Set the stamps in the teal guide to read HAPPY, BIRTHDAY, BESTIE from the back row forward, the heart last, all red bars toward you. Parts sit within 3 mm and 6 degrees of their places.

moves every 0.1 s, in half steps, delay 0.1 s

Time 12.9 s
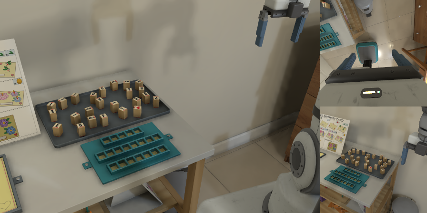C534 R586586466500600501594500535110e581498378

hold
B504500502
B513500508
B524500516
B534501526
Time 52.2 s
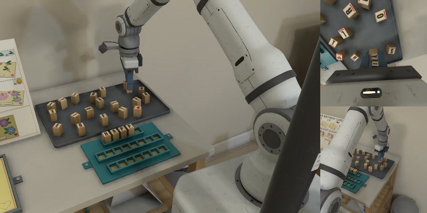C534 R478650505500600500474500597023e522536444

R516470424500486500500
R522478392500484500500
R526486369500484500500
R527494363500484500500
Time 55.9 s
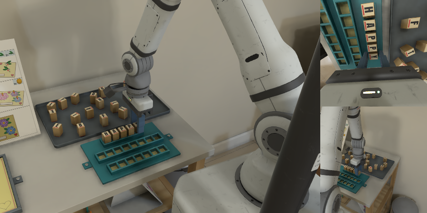C534 R488657452500600500448500586033e523518421

R503458514500504500500
R502466532500510500500
R500478567500516500500
R500482598500522500500
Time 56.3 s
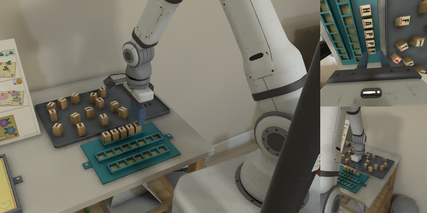C534 R488650457500600500452500588033e527515421

R502488620500524500500
R502494630500524500500
R503500634500526500500
R503506634500526500500
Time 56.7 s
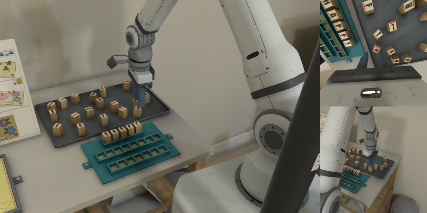C534 R488647481500600500468500595033e529523433

R503512624502524500500
R502516607502524500500
R500516575502522500500
R500512543500516500500
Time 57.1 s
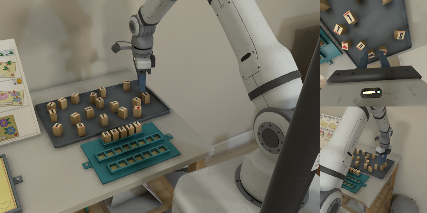C534 R489649503500600500483500598033e528531443

R499506516502508500500
hold
R500502500
R500500498500500500500
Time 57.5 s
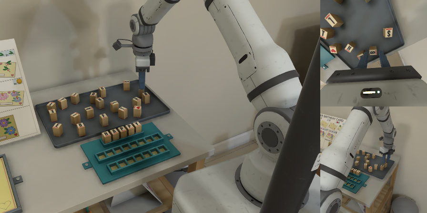C534 R489651509500600500490500600033e528535447

hold
hold
R500500500
R500502500
R500510500500502500500
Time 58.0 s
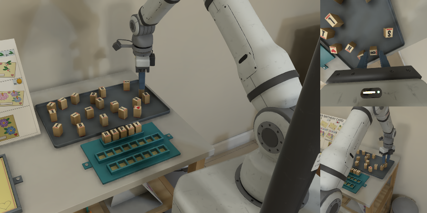C534 R489651509500600500490500600033e528535447

R500518498
R500528498
R500530500
R500522500
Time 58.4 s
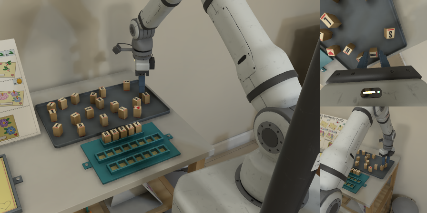C534 R489657508500600500491500600033e527538448

R500512500
hold
hold
hold
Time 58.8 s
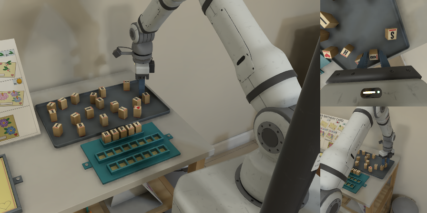C534 R489658508500600500491500600033e526539449

R500500500500500500481
hold
hold
hold
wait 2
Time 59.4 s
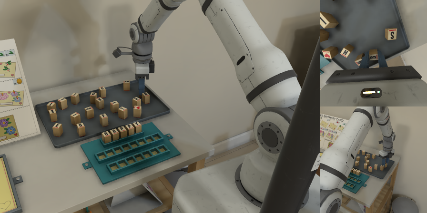C534 R489658508500600500491500600023e526539449

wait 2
R500484500
R500468500500504500500
R500452500500516500500
R499448496500532500500
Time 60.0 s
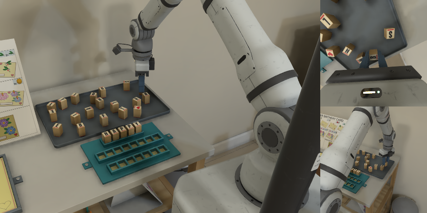C534 R489653508500600500496500600023e527536447

R497452484500554500500
R491462463500574500500
R481472430500584498500
R471480402500586498500
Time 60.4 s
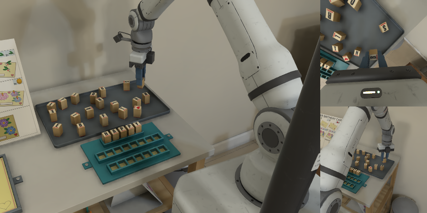C534 R487645501500600500541500591023e528529441

R467486382500586500500
R466490374500588500500
R466494372500588500500
R464496373498588500500
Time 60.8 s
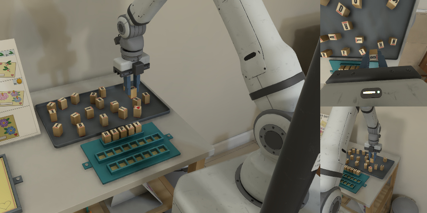C534 R480643476500600501586499551023e526520427

R464498374498588500500
R466500374498588500500
R464502373500588500500
R464504373500588500500
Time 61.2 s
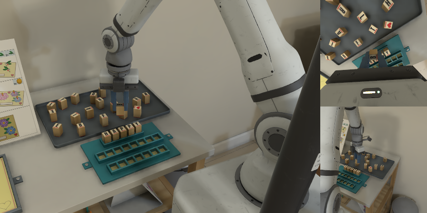C534 R474643454500600500600500499023e523516417

R464506374500588500500
R467510380500586500500
R473514401498586500500
R478518429498582500500
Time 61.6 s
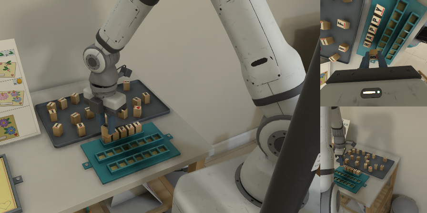C534 R466645426500600501577500436023e519513403

R489526461498562500500
R495532485500540500500
R499532496500520500500
R500526500
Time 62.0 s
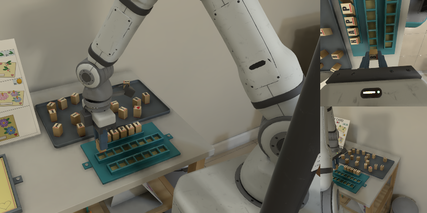C534 R465651421500600500552500415023e514516402

R500516500
R500508502
hold
hold
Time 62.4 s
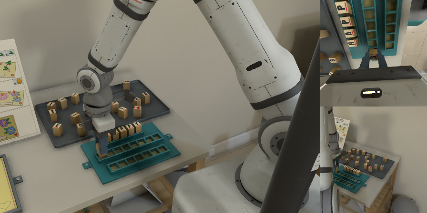C534 R465653421500600500552500415023e513517402

hold
R500500500
R500506500
R498510502
R498512502
R500510500
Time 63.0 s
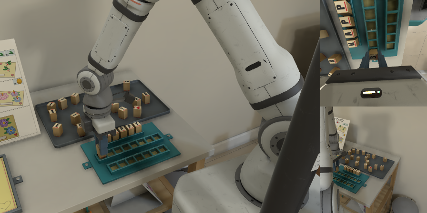C534 R465654422500600500552500415023e512518403

R502510498
R500512500
R500512500
R500508500500500500511
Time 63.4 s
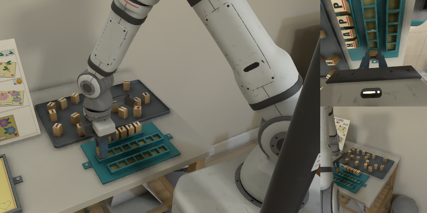C534 R465657422500600500552500415023e510519403

hold
hold
hold
hold
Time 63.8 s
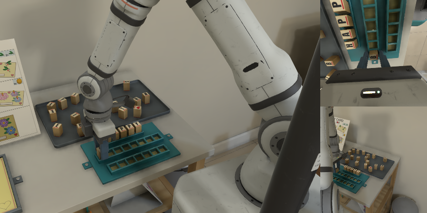C534 R465658422500600500552500415034e510520404

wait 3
R500482500
R498464502
R494458513500506500500
R487466529500514500500
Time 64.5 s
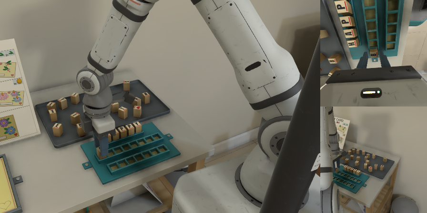C534 R464652423500600500551500414034e513517403

R472478558500526500500
R459482585500534500500
R449488605500540500500
R444492614500540500500
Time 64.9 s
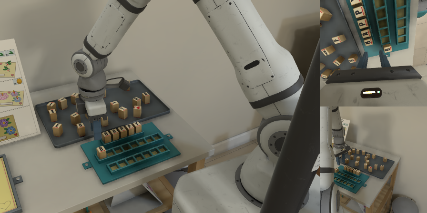C534 R457648438500600499531499405034e512520410

R445496616502540500500
R445498618502540500500
R443500619502540500500
R443504619502540502500
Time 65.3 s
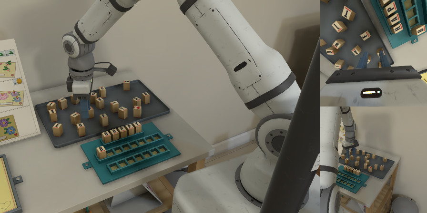C534 R445647462501600500503500400034e506532422

R443508617502538502500
R444510614500538502500
R450512601500534500500
R459516585502526500500
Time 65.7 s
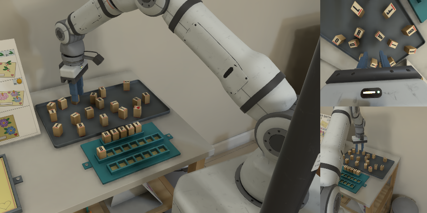C534 R434649485500600499476499403034e500550434

R474514554502514500500
R487510527
R495504507
hold
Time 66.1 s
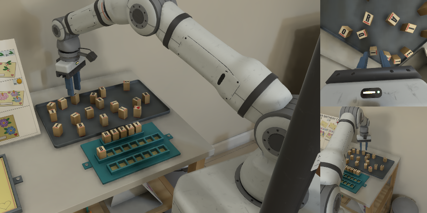C534 R431651492501600500470500405034e498559438

hold
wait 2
R500500500
R500504500
R502514500500504500500
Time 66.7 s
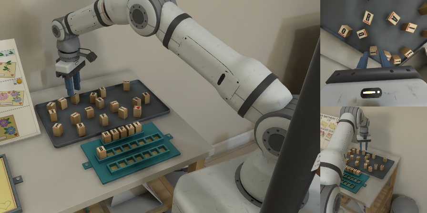C534 R430652492500600500470500405034e498559438

R502522498
R502530498
R500526500
R500518500
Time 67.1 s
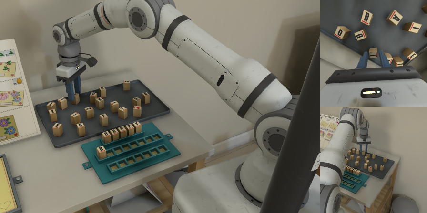C534 R431657492501600500469500405034e497562439

R500506500500502502500
hold
hold
hold
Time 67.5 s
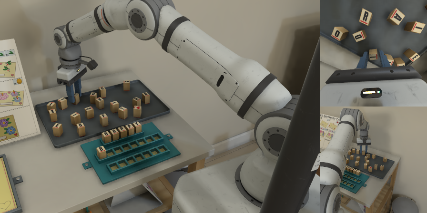C534 R431658492500600500468500405034e497562439

R500500500500500500480
hold
hold
hold
hold
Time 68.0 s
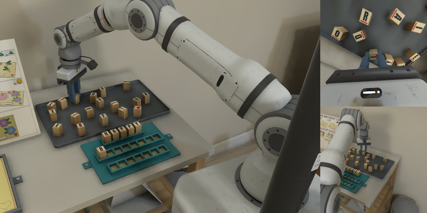C534 R431658492500600500468500405023e497562439

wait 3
R500484500
R500468500500498500500
R500452500500494500500
R504450497500488500500
R510452486500480500500
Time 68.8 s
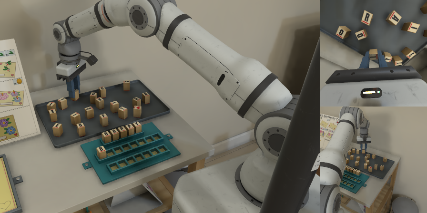C534 R431653492500600500469500405023e498559438

R520460466500472500500
R537470436500468500500
R552478409500468500500
R563484392500470498500
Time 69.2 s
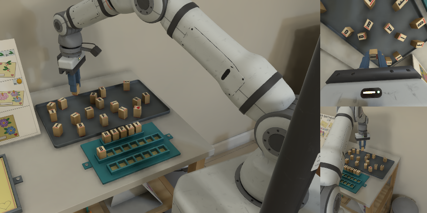C534 R436644483499600500490500401023e503542430

R568488385500468498500
R567494383498468498500
R569498383498468500500
R567502383498468500500
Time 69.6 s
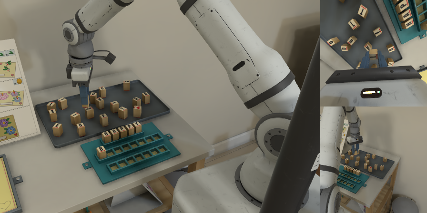C534 R448642463500600501509501400023e509528421

R567504383500468498500
R568506385500470498500
R565510390498470498500
R554512408498468500500
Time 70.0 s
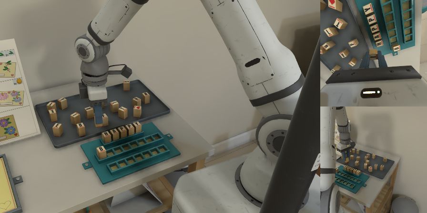C534 R463643437500600501534501406023e518514406

R538518434498470500500
R520526464500478500500
R508534486500486498500
R502532498
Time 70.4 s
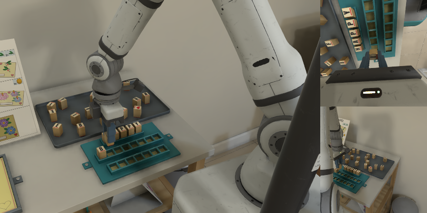C534 R470648425500600500550500414023e518514403

R500526500
R500514500
R498506500500500502500
R500502500
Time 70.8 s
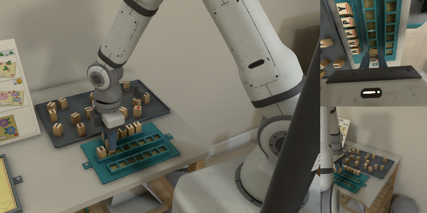C534 R470652425500600500552500415023e516515404

hold
hold
hold
R500502500
R500506500
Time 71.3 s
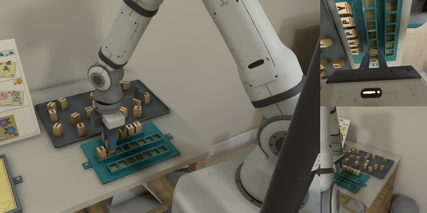C534 R470653425500600500552500415023e516516404

R500510500
R500510500
R500512500
R500512500
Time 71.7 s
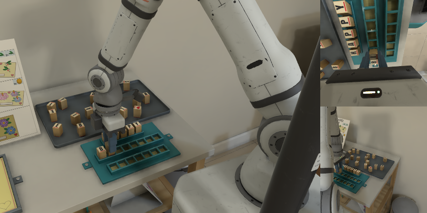C534 R470655425500600500552500415023e515516405

R500512500
R502510500
R502508500500500500511
hold
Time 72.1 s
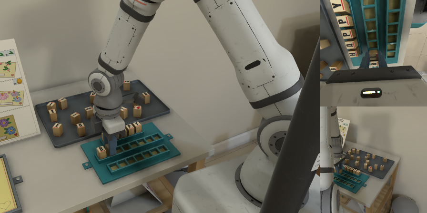C534 R470657425500600500552500415023e513518405

hold
hold
hold
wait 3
R500482500
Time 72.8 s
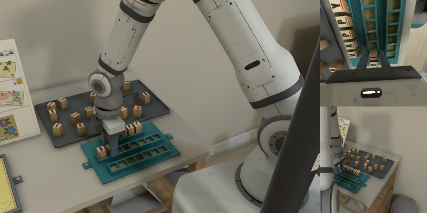C534 R470657425500600500552500415034e513518406

R498464502500502500500
R495458515500506500500
R488466533500512500500
R476478568500522500500
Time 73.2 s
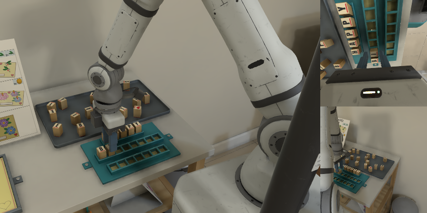C534 R470651427500600500550500413034e517515405

R466482600500530500500
R459488626500534500500
R455492637500536500500
R453498639500536500500
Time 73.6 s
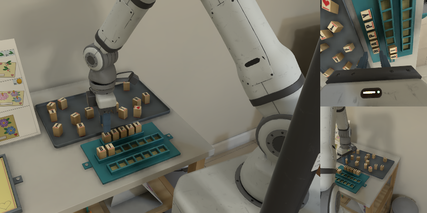C534 R463648448500600500530500405034e515521416

R453500639500534500500
R453506639502534500500
R455510637502534500500
R460514622502528500500
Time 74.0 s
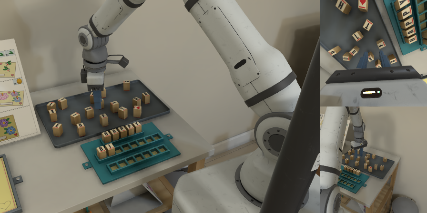C534 R453648476500600499506499400034e509535431

R466516600502522500500
R477514563502512500500
R488512531
R496506509
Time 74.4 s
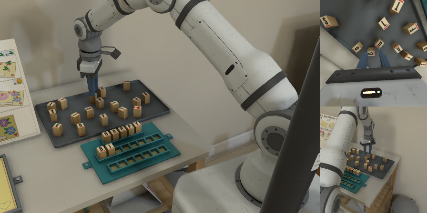C534 R447651494501600499493500400034e506547439

R498502502500500502500
hold
hold
hold
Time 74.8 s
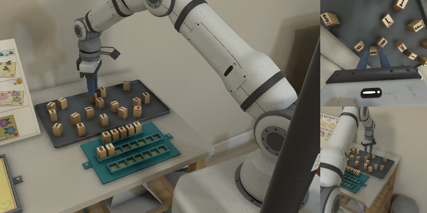C534 R447651495500600500493500400034e506547439

hold
R502510498
R502520498
R500528498500502500500
R500528500
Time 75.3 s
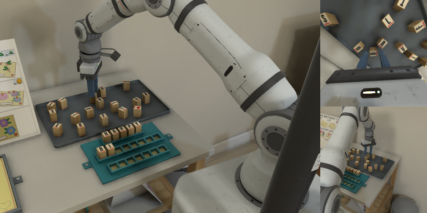C534 R447654494500600500493500400034e505549440

R500522500
R502512500
R500504500
hold
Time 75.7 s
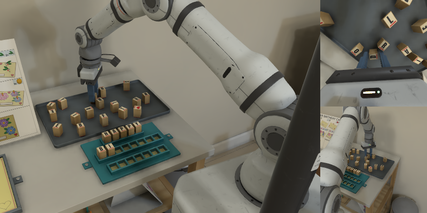C534 R447658494500600500492500400034e505551440

R500500500500500500480
hold
hold
hold
hold
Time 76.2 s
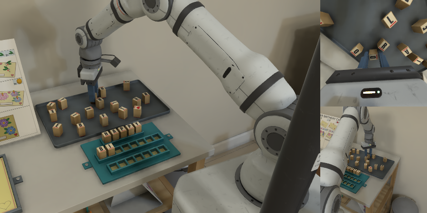C534 R447658494500600500492500400024e505551440

hold
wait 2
R500484500
R500468500
R500452500500496500500
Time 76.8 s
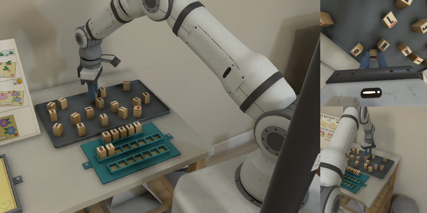C534 R447656494500600500492500400023e505549440

R501448496500490500500
R510452488500484500500
R523462471500480500500
R543472447500478500500
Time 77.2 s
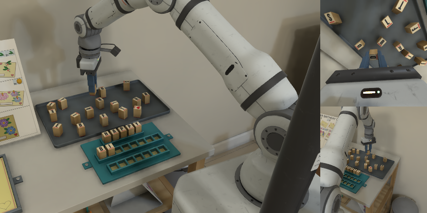C534 R448647493500600500500500400023e508542437

R559478426500478500500
R573484411500478498500
R577488404500478498500
R579494402498476498500
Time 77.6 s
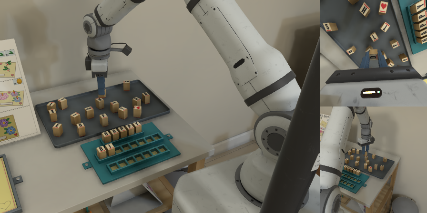C534 R460643478500600500515500401023e517526427

R579496404498476500500
R579500404500478500500
R579504404500478498500
R577508404500478498500
